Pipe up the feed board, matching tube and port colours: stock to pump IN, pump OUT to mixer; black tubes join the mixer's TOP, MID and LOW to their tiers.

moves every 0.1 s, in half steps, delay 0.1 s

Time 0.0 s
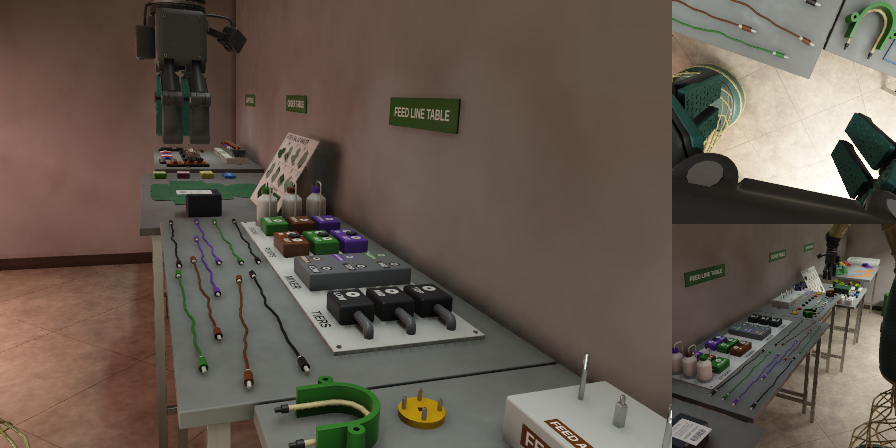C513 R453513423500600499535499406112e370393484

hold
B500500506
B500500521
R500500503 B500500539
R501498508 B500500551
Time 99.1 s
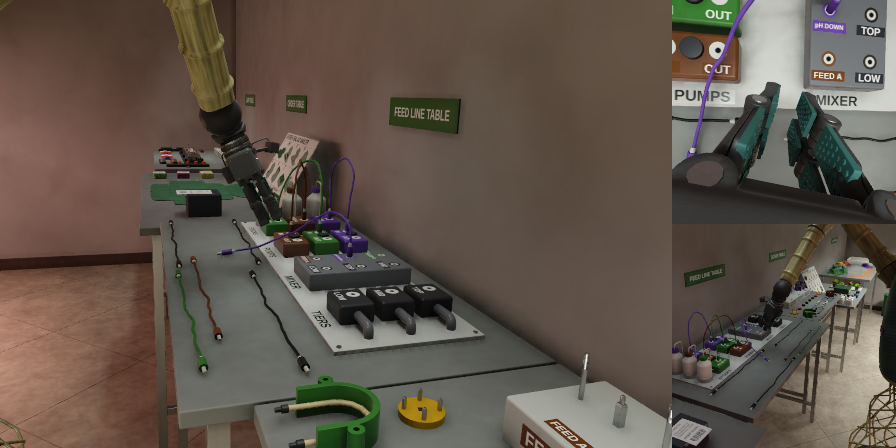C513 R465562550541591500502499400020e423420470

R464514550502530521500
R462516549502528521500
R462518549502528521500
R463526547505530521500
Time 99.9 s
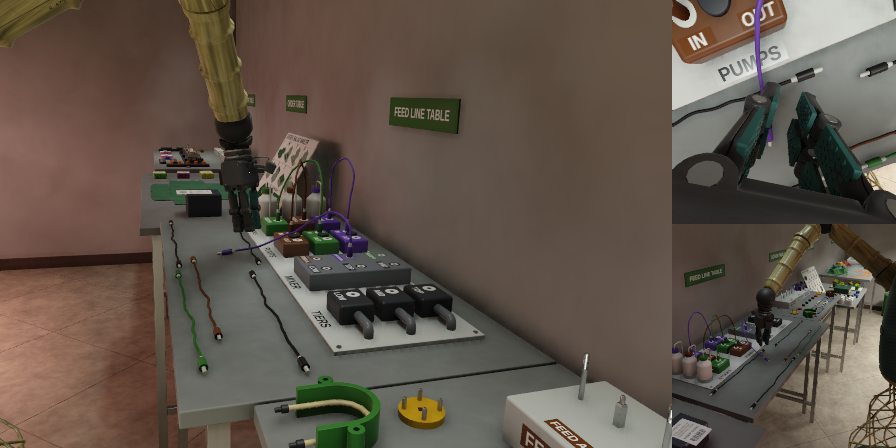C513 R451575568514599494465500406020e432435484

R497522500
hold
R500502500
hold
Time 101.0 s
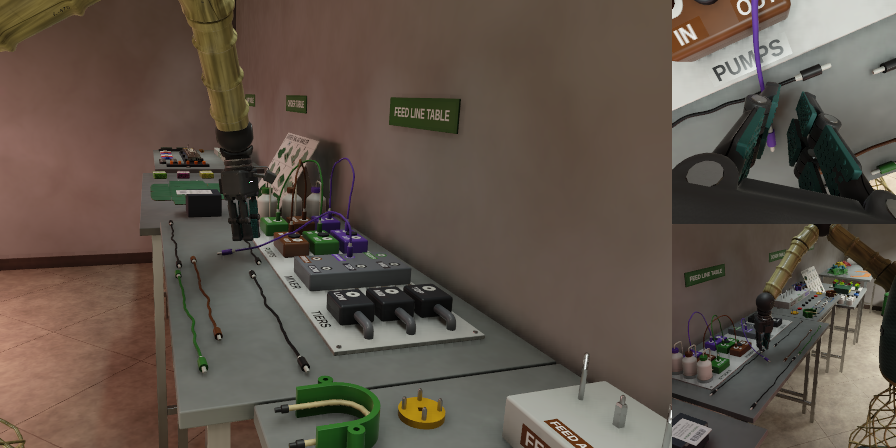C513 R451578568513599495465500406020e433437484

hold
hold
R495502504498492499500
R487506508500484497500
R481510513501476496500
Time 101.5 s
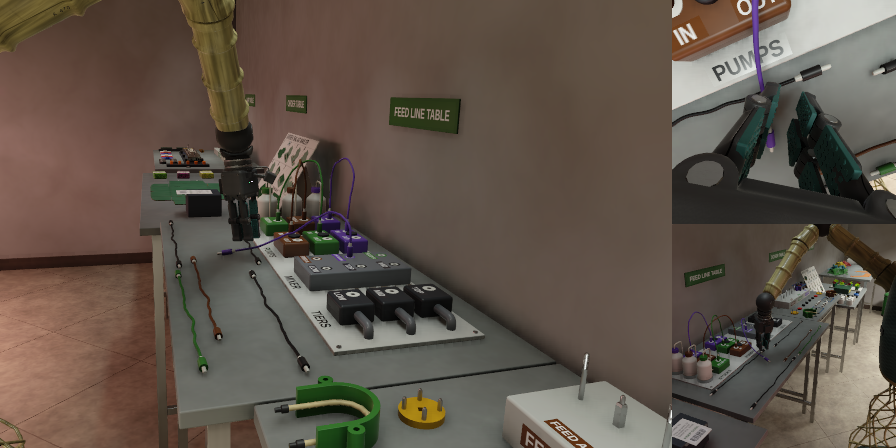C513 R450578568514599495468499405020e432437485

R477514515499468494500
R477514515499466494500
R478516514499468494500e491498523
R485522511501478496500
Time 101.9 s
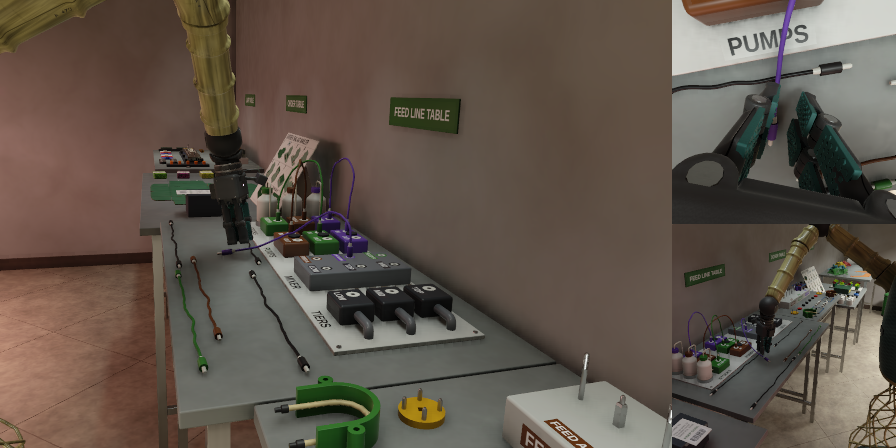C513 R446581571519598498491500400020e431437490

R493526507500486497500
R500524503
R504520501
R503512500
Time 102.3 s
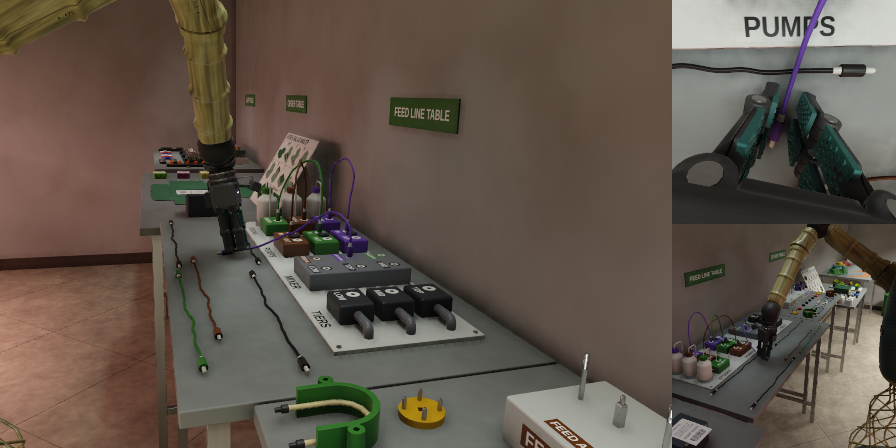C513 R445586573520598499500499400020e432439493

R500508500
hold
hold
R500500500500500500491
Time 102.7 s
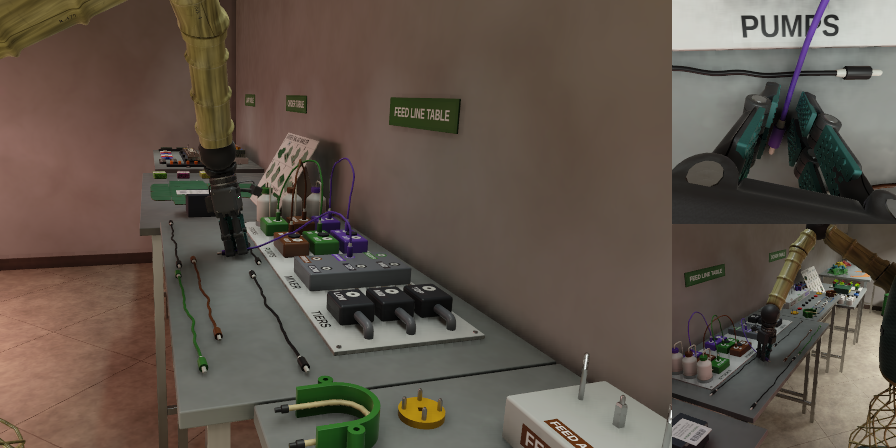C513 R445588573520598500500499400020e432440494

hold
hold
R500500500500500500497
hold
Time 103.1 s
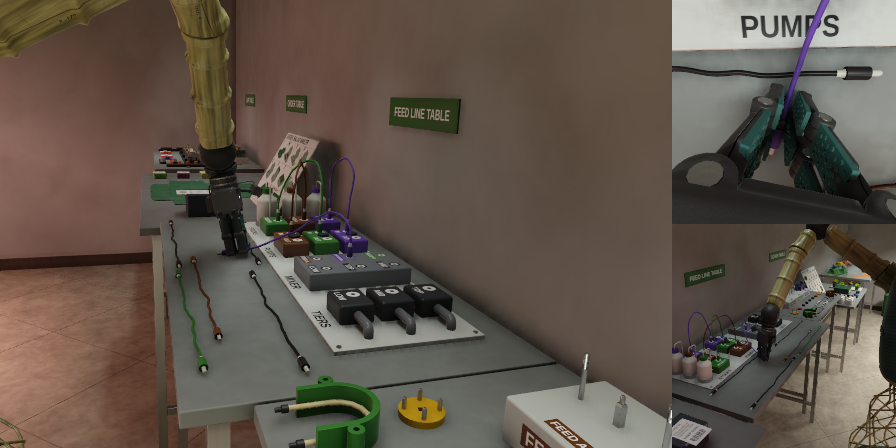C513 R445588573520598500500499400012e432440494

hold
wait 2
R500488500
R503472500501498498500
R514450498500496493500
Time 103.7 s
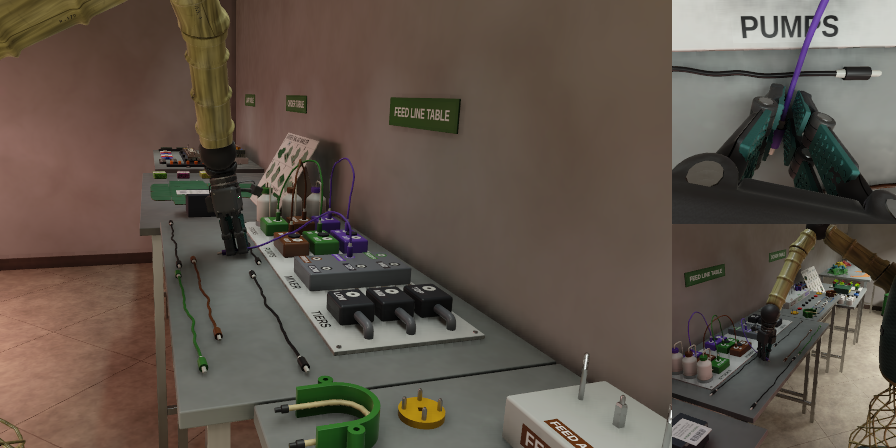C513 R445586573520598500500500400012e432439492

R532434496499496487500e475454480
R554428494501492481500e468448482
R569432493502488474500e466448485
R578438495502488470500
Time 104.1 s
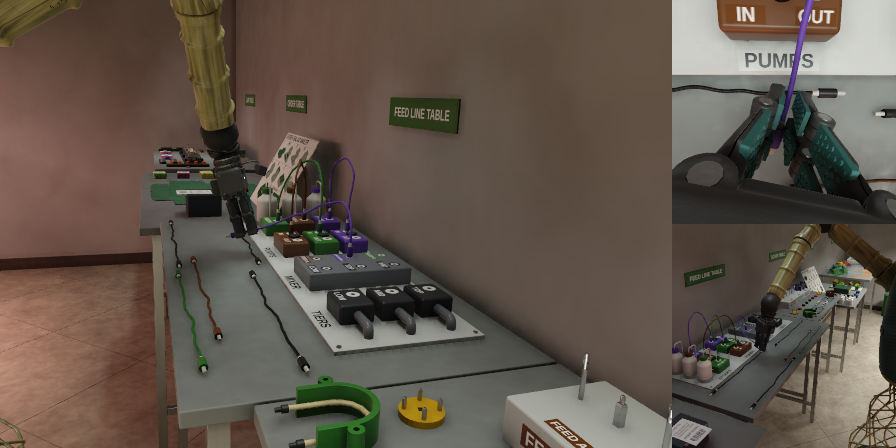C513 R454572572532595502506500400012e425428488

R586446501503486468500
R589456510503486468500
R591468517505486469500
R597482523506486467500
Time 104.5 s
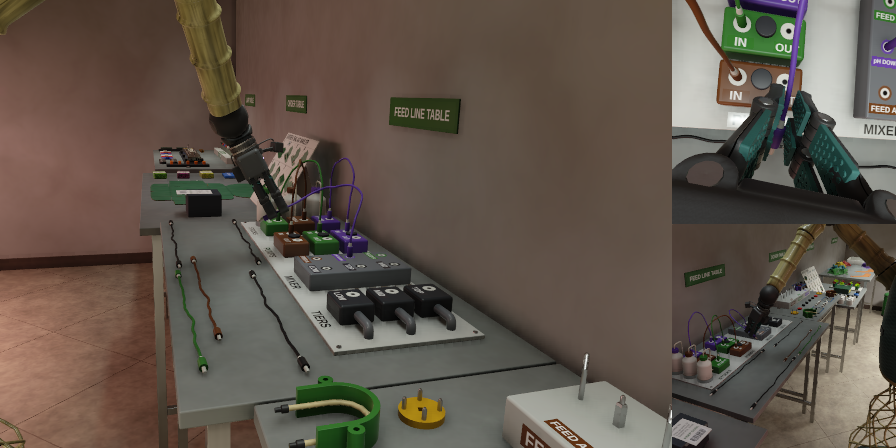C513 R473561572552585509516500401012e421423489

R599490527506486467500
R597496533508486469500
R597498533508486469500e534546507
R598500532511486468500
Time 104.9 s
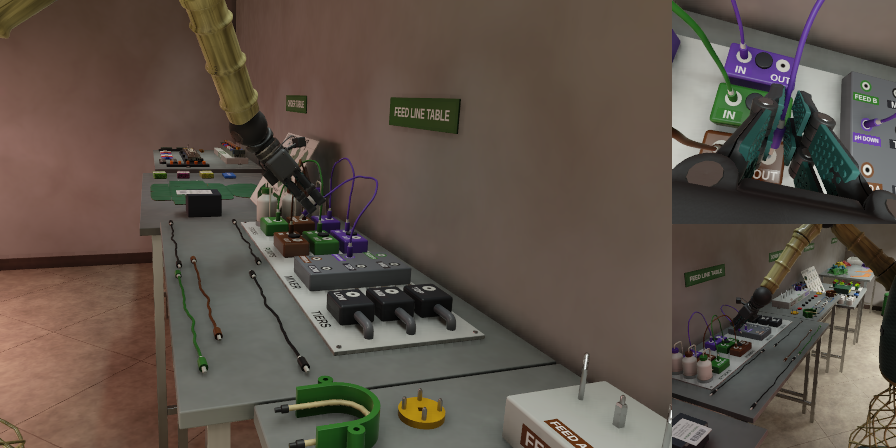C513 R495559578569570519527500404012e425430493

R597504530512488469500
R586516528511488471500
R573526526509488474500
R547536514508492481500e544570490
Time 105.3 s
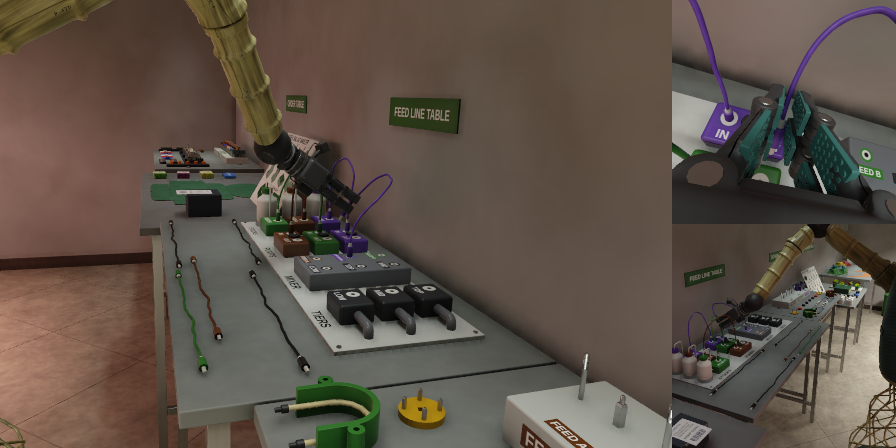C513 R514561585579553530536499407012e435444492

R520538507505498489500e532556493
R506528502e518536498
R500518503502500497500e510520500
R499508502
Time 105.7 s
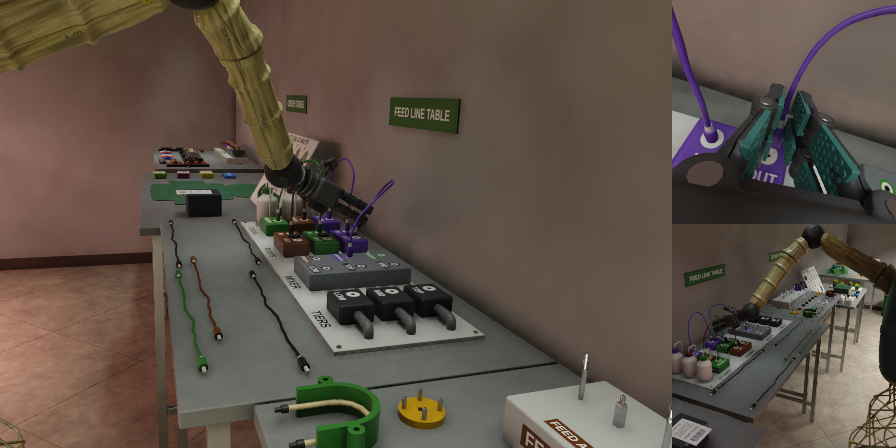C513 R519567586582546533537500407012e439452492

hold
hold
hold
hold
hold
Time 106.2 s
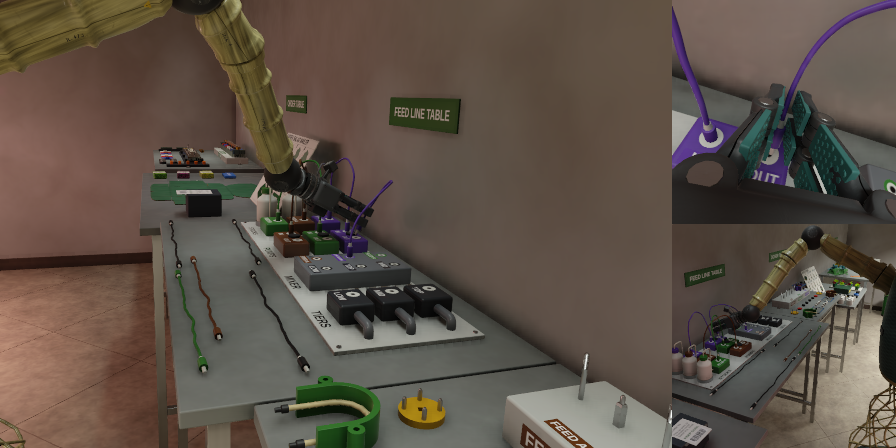C513 R519568586582546533537500407012e439453492

R503502502
R505506506
R502510504
R497510500
R496510499
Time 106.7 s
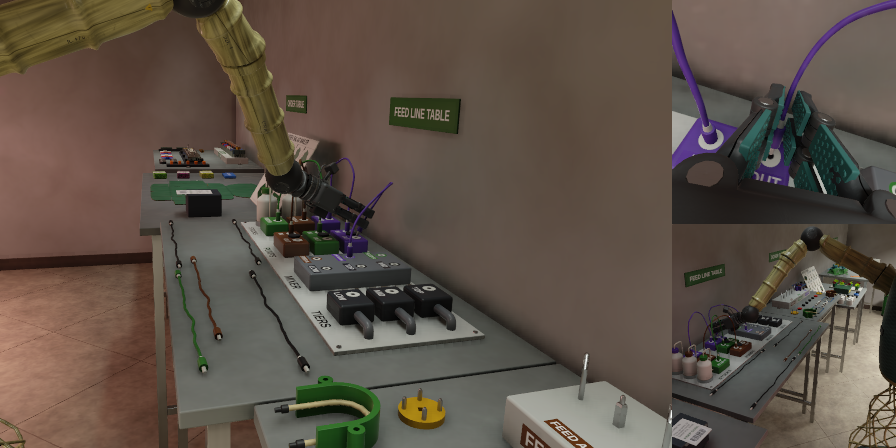C513 R520570587582546533537500407012e440454493

R494510498499500502500
R492506497
R486506495498498503500
R485506494
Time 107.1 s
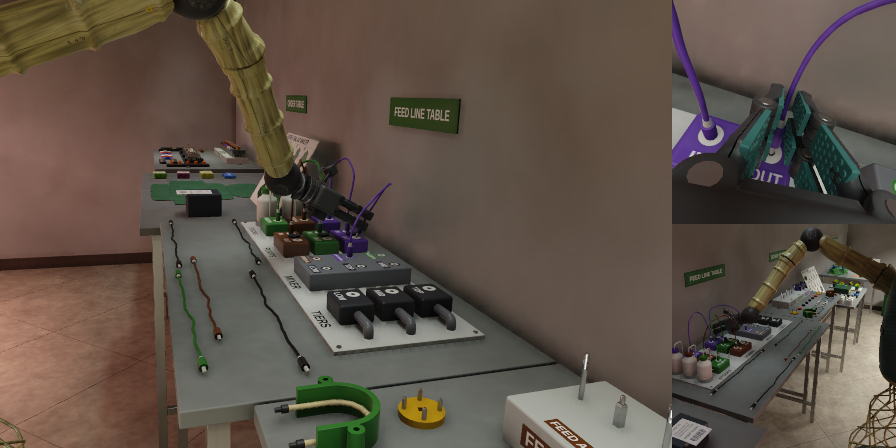C513 R519571586582546533537500407012e440454493

R485506494498500506500
R486508495498500506508
R488508496498500506500
R492506497
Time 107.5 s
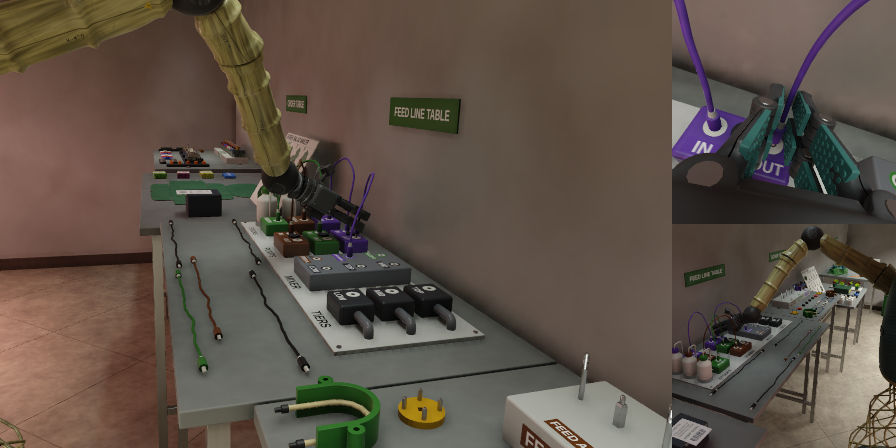C513 R517571585581548533538500407013e439453492

R498506499499500502500
R500506500
hold
hold
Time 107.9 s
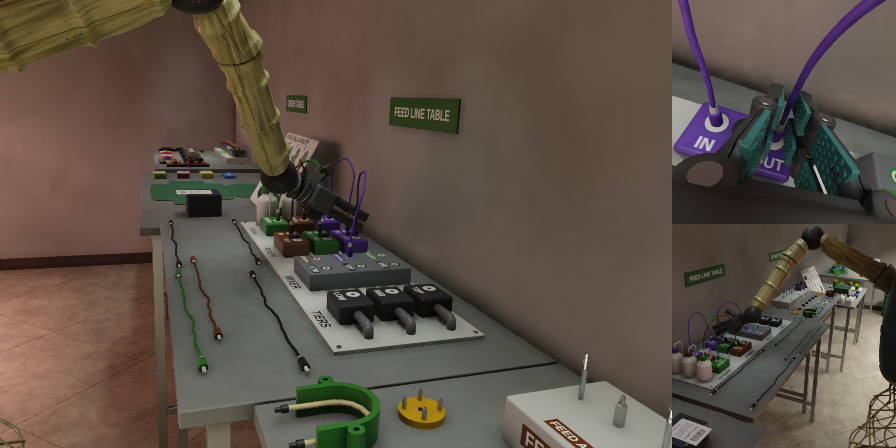C513 R516571585581548533538500407012e439453492

hold
R500506500499500502490
hold
hold
R500506500500500500500
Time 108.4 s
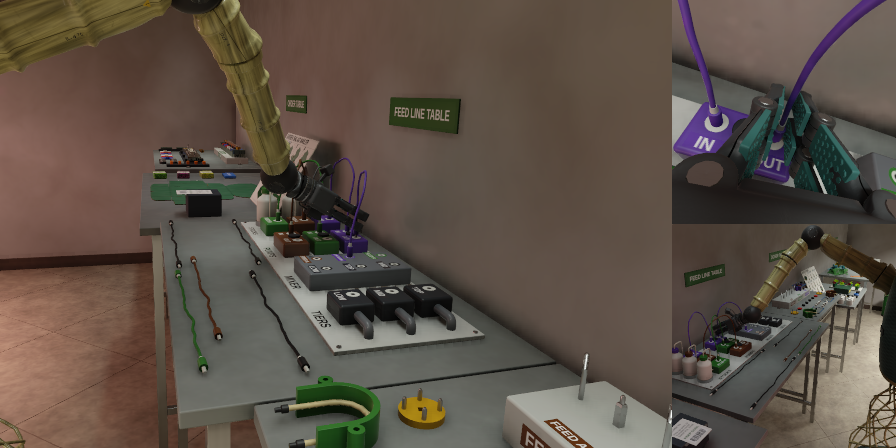C513 R516571585581549533538500407011e439452493

R501514498
R500524497499500502500
R500532497499500504500
R500540497498500506500
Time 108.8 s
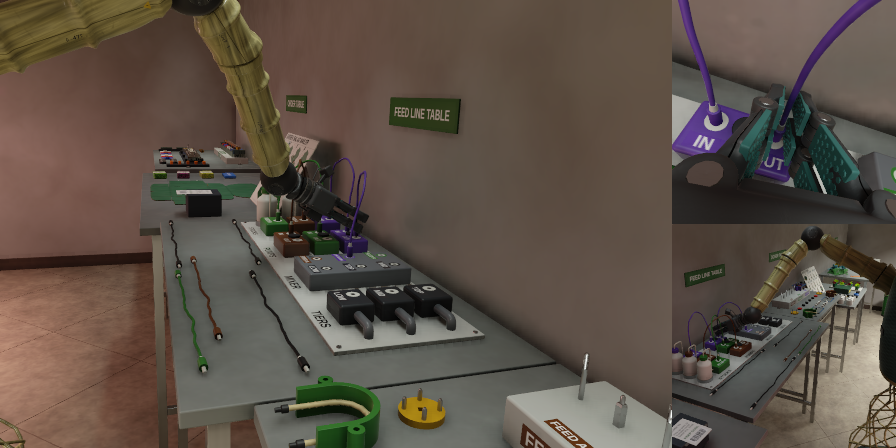C513 R516572585581548533538500407011e440454493

R500546497
R498542496495500506500
R498534496496500505500
R498520499498500503500
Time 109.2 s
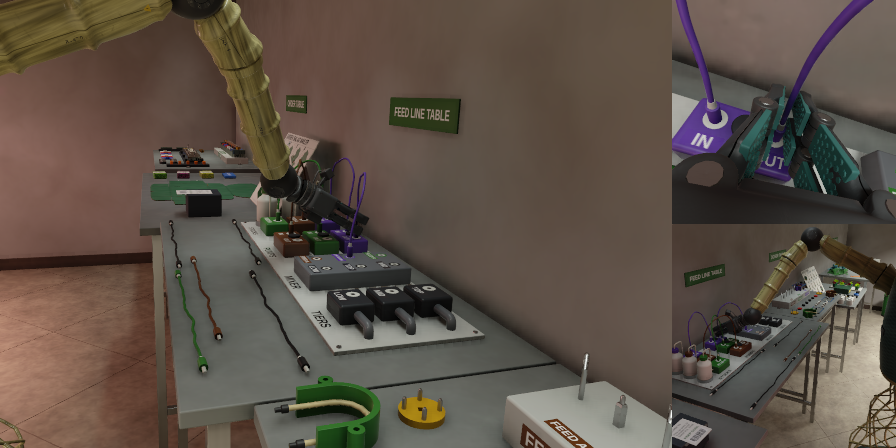C513 R516573585581548533537500407011e440455493

R500508500499500502500
R500500500
R500498500e503500492
R500496500500500500500e503500492
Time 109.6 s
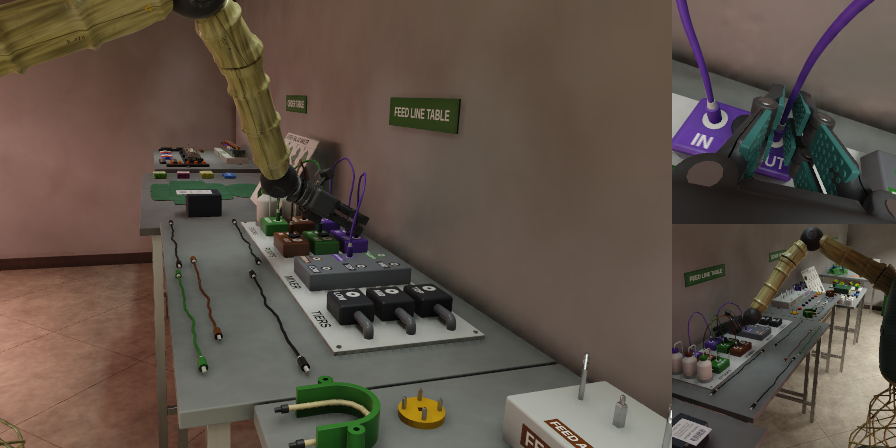C513 R517573585581549532537500407011e440454493

hold
hold
R500496500500500500510
R500496500500500500509
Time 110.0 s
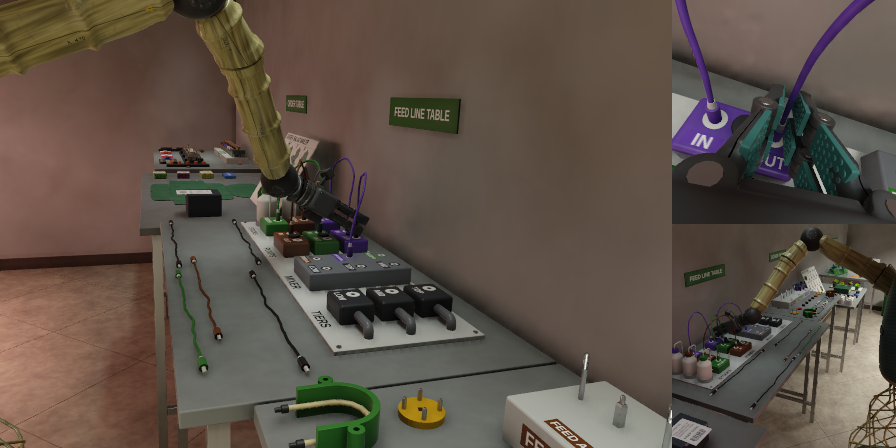C513 R517573585581549533537500407011e440454492

hold
hold
R491498499
R479488492
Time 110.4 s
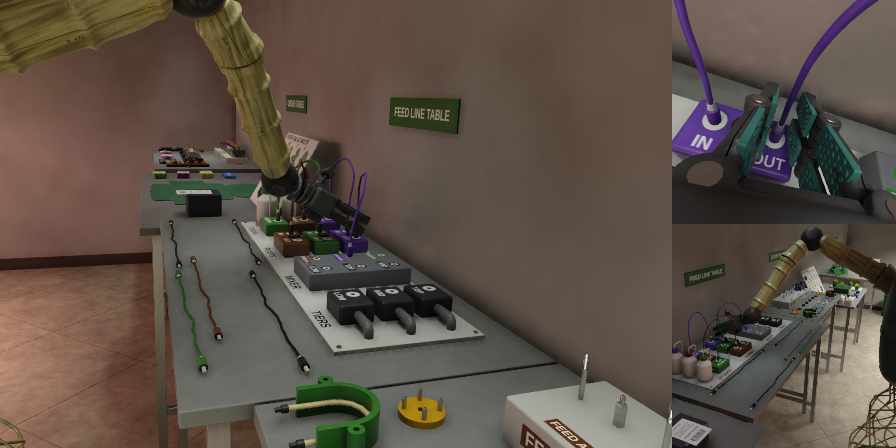C513 R517573585581549533537500407020e439453492

R460472483
R437460474499504502500
R423456466498510506500
R421460463495520514500e460430498
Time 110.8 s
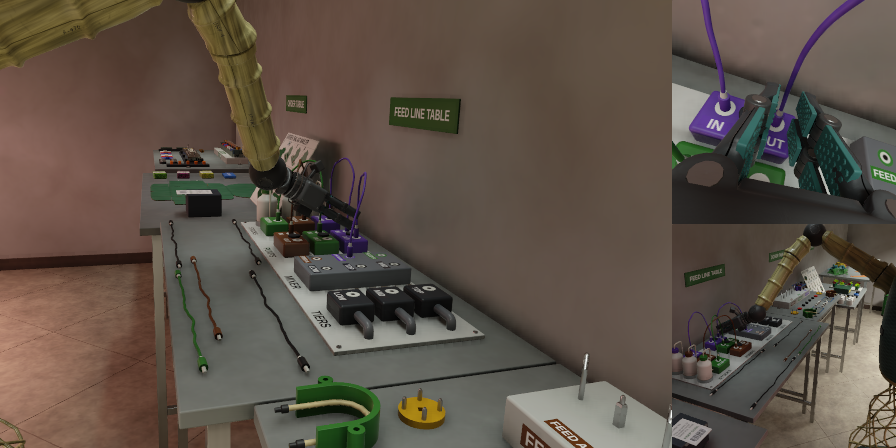C513 R506566581581550531536500407020e435443489

R427470462494528518500e457436508
R436480466493532520500e459448515
R442486468495532521500
R445488467496532522500
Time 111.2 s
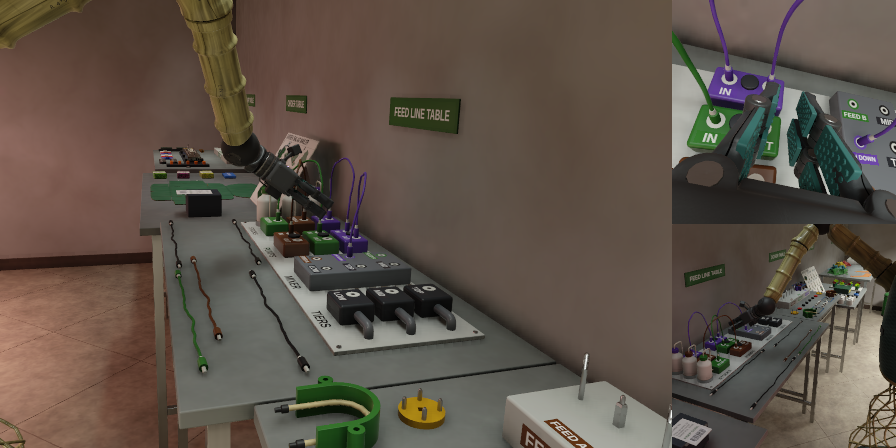C513 R491560573578561513516500401020e427431491

R447488467498534523500
R449490465498534523500
R447492464499532522500
R447496461501532523500
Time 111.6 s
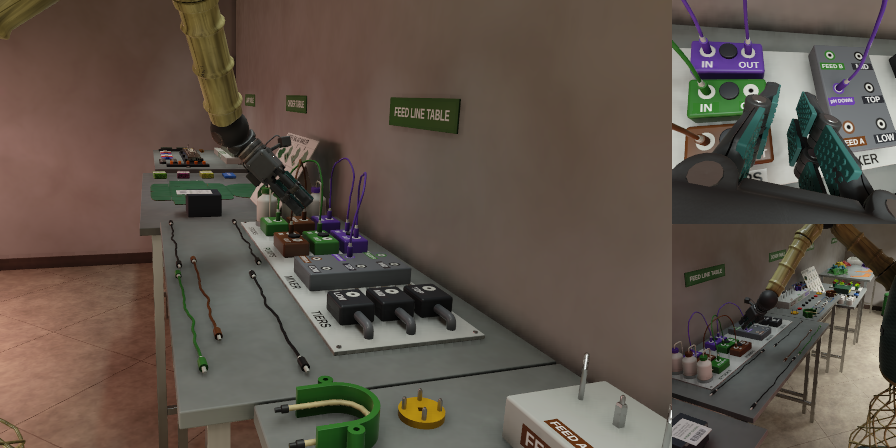C513 R480557566569573495492500400020e423425489

R447498461504532522500
R448500460504534522500
R449506458505534521500
R449510458508532520500
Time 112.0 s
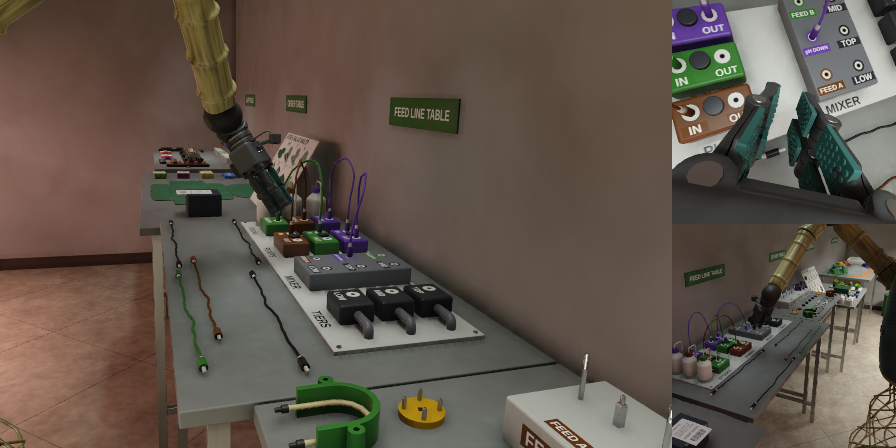C513 R468557557553583482469500405020e424424482

R448512455508532520500
R450514454508532520500
R447518454510534520500
R447520454513534519500
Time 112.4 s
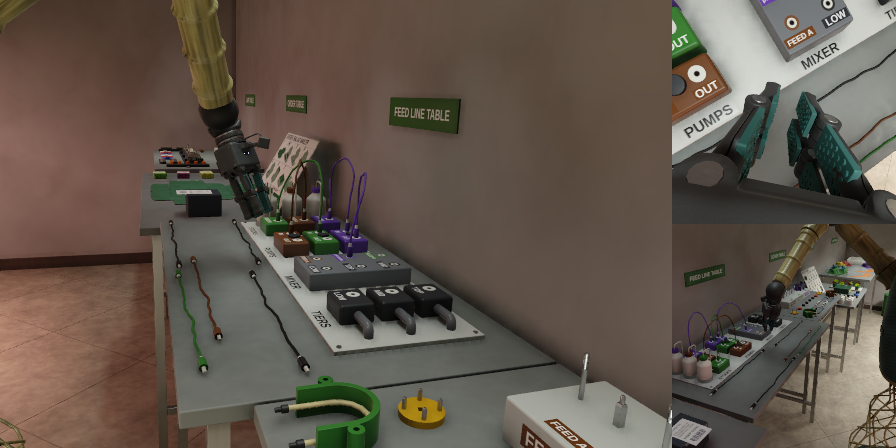C513 R457560547536590478447500415020e427425472

R448520452513532519500
R448518452513532517500
R446518451514532515500
R445520453514532515500
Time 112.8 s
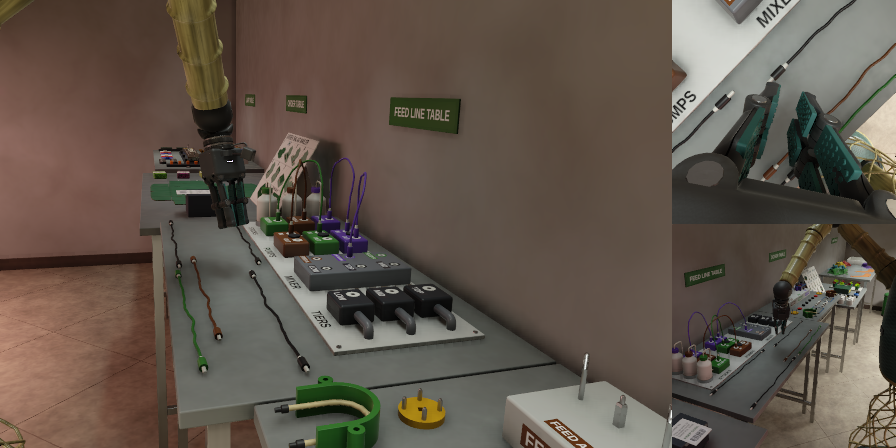C513 R446564537519596481428501430020e430427458

R445520453517532515500
R445520453518532513500
R444524455516532512500
R443536456517530510500
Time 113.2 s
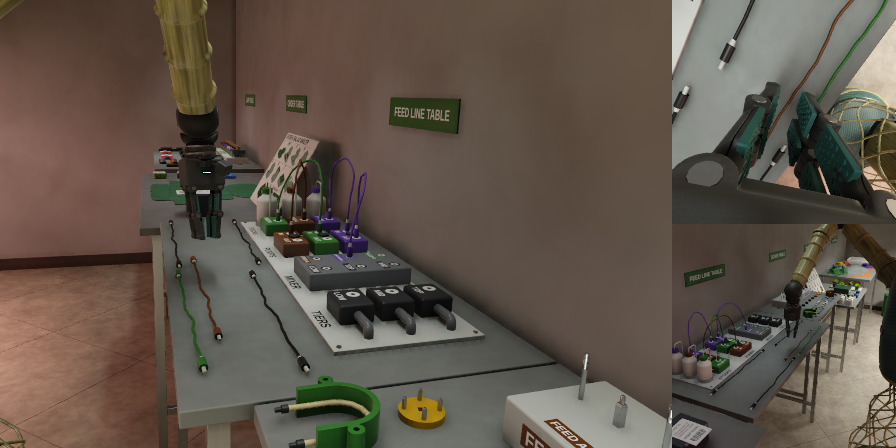C513 R434569526506599490413501450020e431429442

R454544464516524509500
R470550476510516507500
R485544489505508504500e512516511
R494530498e507508517
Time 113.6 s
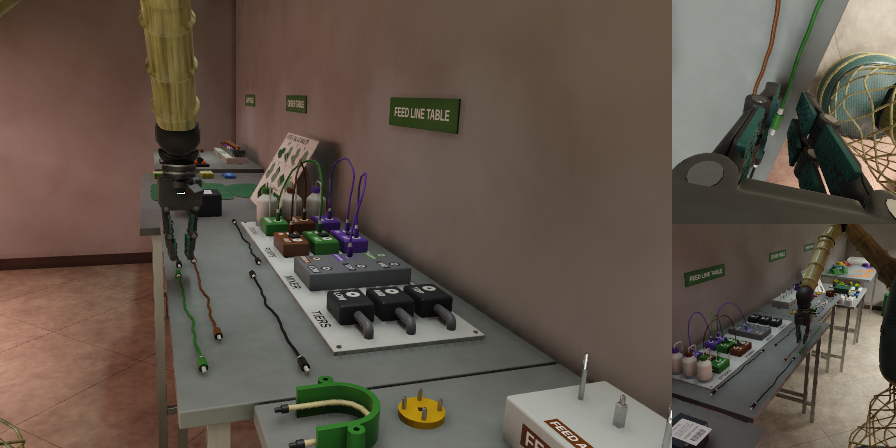C513 R425579519500600500407500464020e434433438

R499514502e505504511
Re502502504
hold
hold
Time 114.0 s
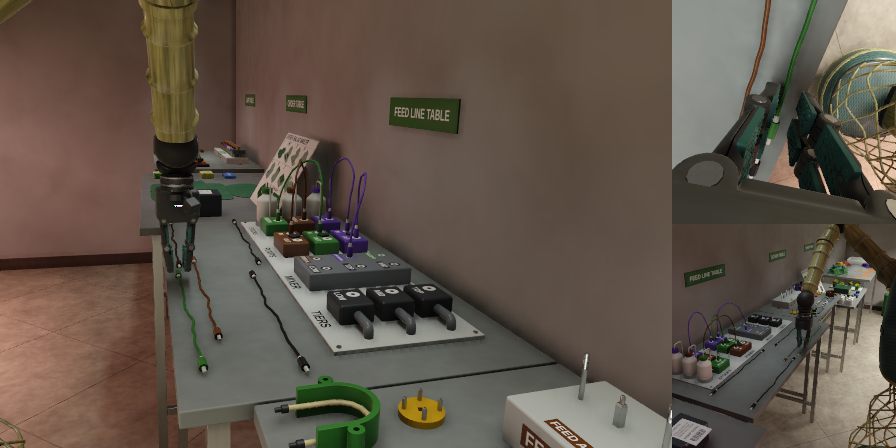C513 R425582519500600500406500465020e434434439

hold
hold
R496506512500502500500
R495516521500504500500
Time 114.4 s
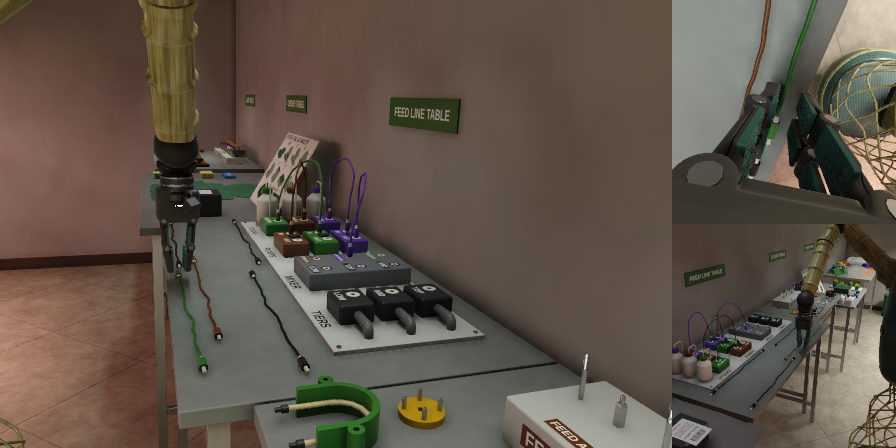C513 R425582520500600500406500465020e435434441

R496522519
R499524512
R499522504
R500520500
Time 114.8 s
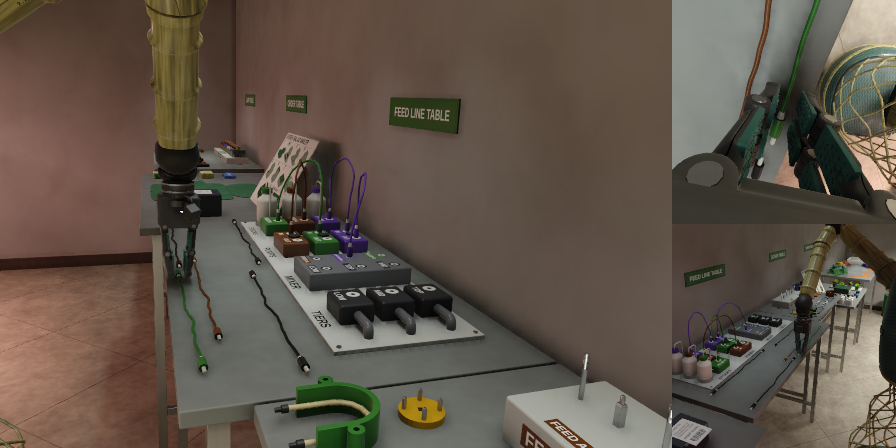C513 R424587523500600500406499466020e437437447

R500512500
R500508500
hold
hold
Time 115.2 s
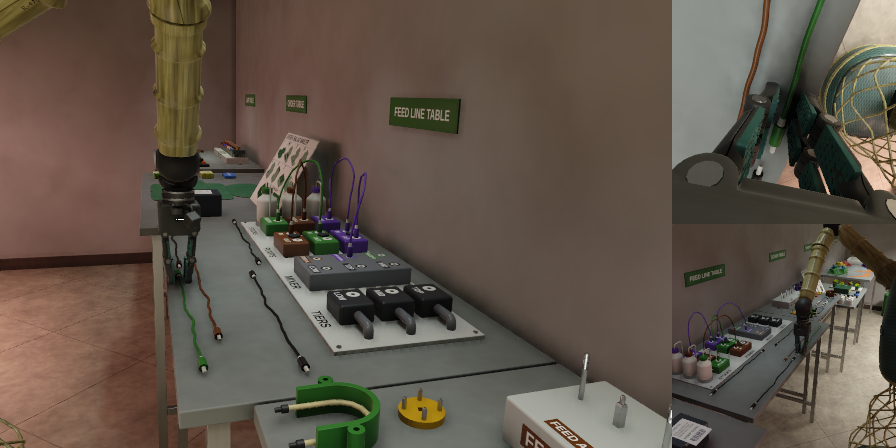C513 R424589523500600500406500466020e438438448

hold
R499502502500500500491
hold
hold
R498500499500500500497
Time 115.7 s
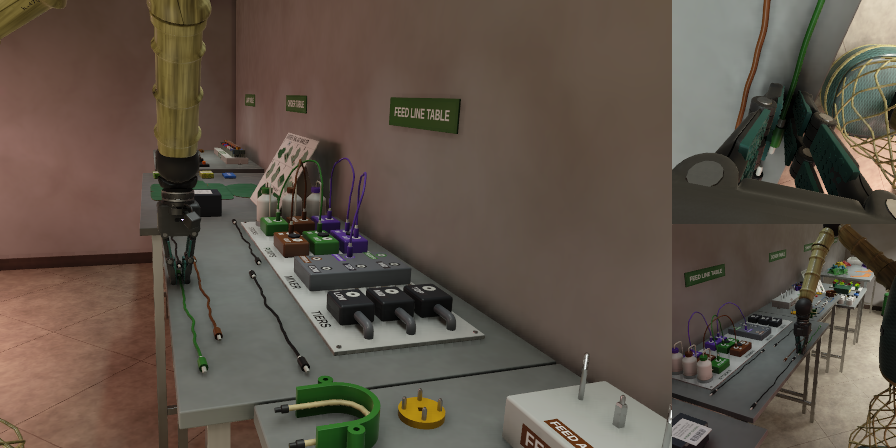C513 R424590523500600500406500466012e438438448

hold
hold
R499500502500500500496
R499500502500500500509
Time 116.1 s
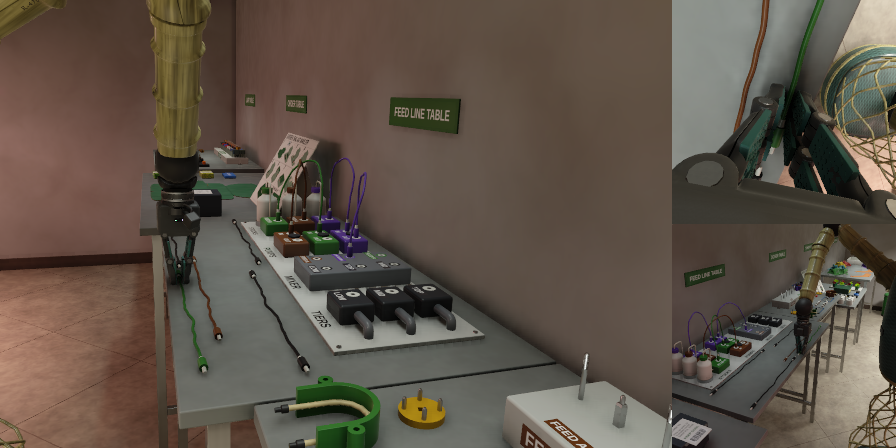C513 R424590523500600500406500466011e438438448

hold
hold
hold
hold
R500488500
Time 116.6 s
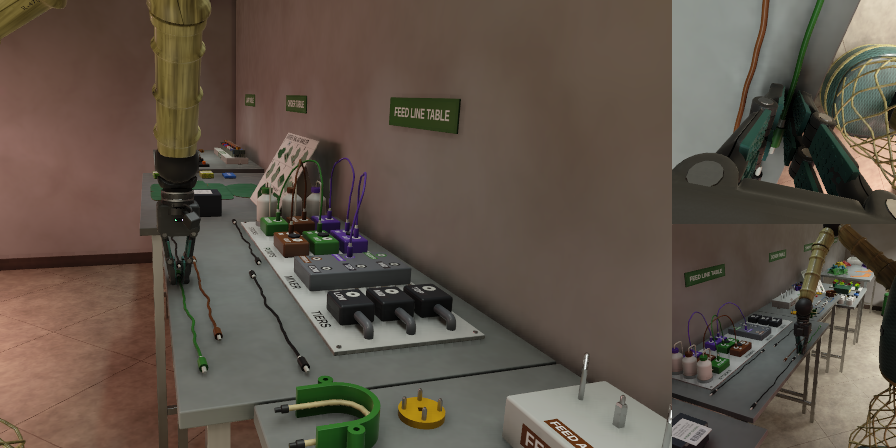C513 R424590523500600500406500466012e438438448

R498472506498500499500
R492458529496496499500
R485452555492490497500
R478462578491486496500
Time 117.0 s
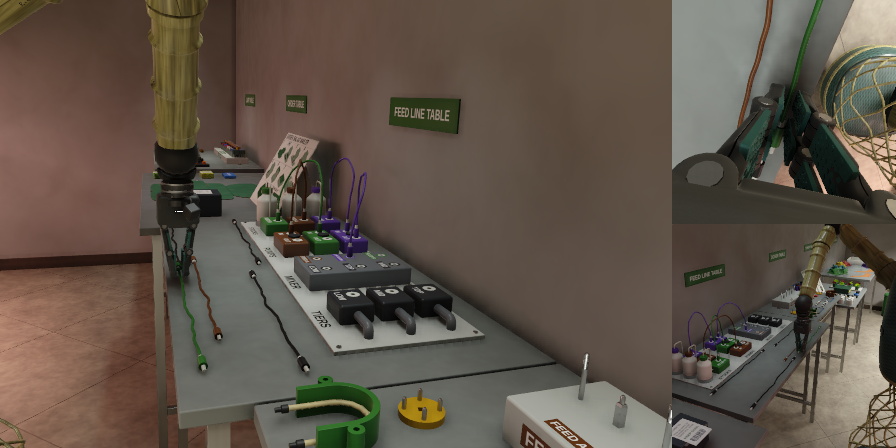C513 R423583527501600498407500464012e435433452

R472474590489482495500
R471478598489482495500
R471478598489482495500
R471478595491482496500
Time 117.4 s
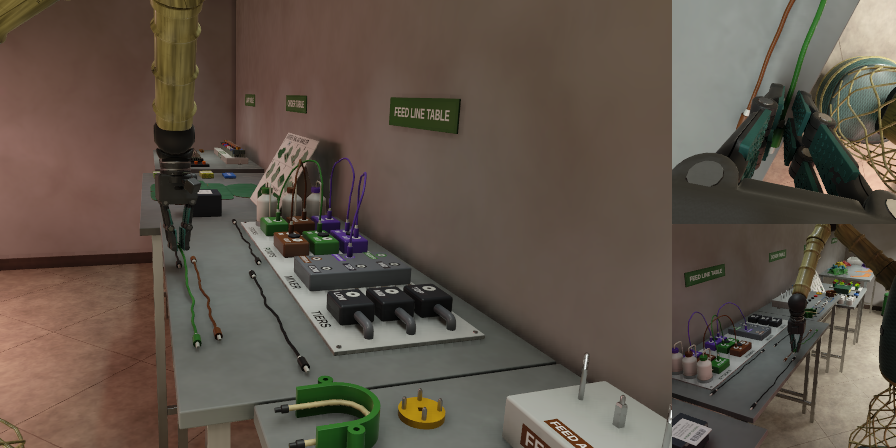C513 R417577547505599490412500452012e431431475

R471478595492482494500
R472478596490482493500e466498599
R471478598490482493500e461500598
R471480595490482493500e462504591
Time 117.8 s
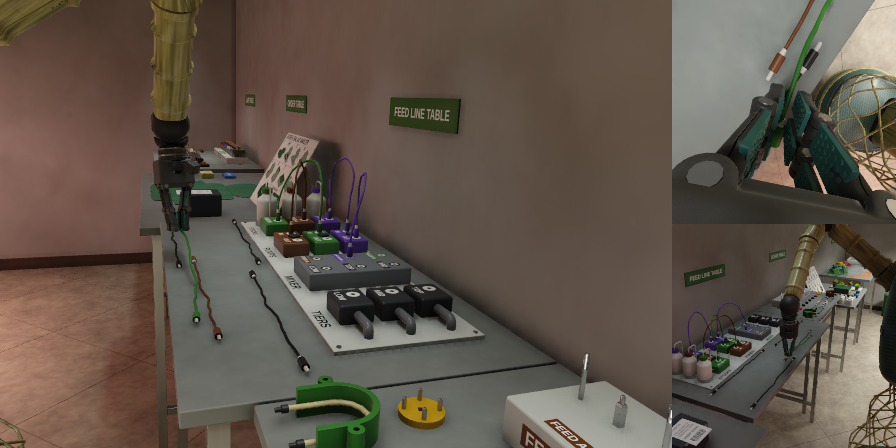C513 R411572569512598483419499441012e424431497

R471480595491480491500e458506588
R471480595493482493500e456508584
R471478595493482493500
R470478597493482490500
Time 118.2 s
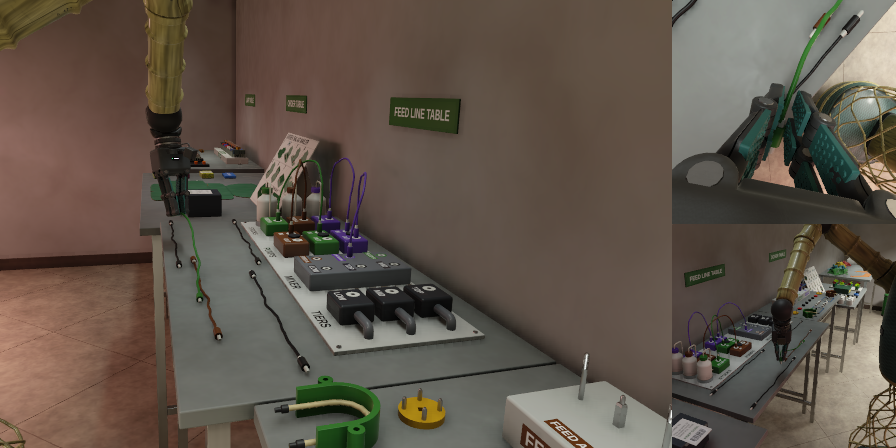C513 R404567590520596479429499430012e415433516

R470478597493482490500
R471478598493480490500
R475480596494478488500
R488478585492474487500e441512568
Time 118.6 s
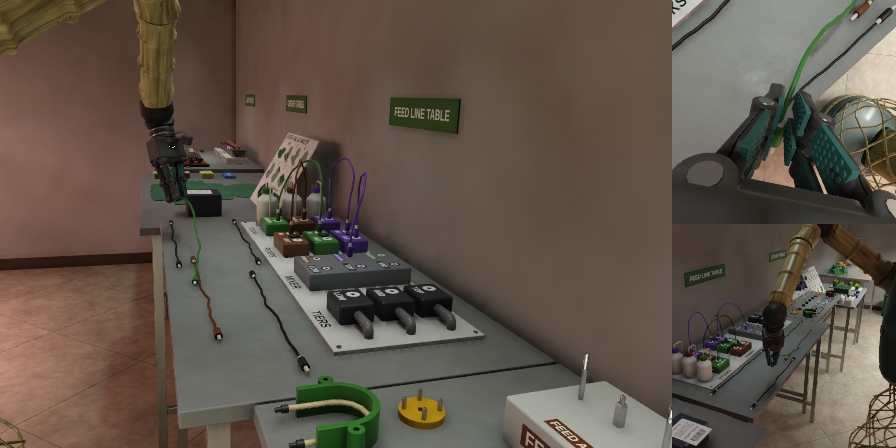C513 R398562612530592476440499420012e403437533

R505478568492472484500
R533482533491470481500
R558488495492470480500
R574492462495474484500
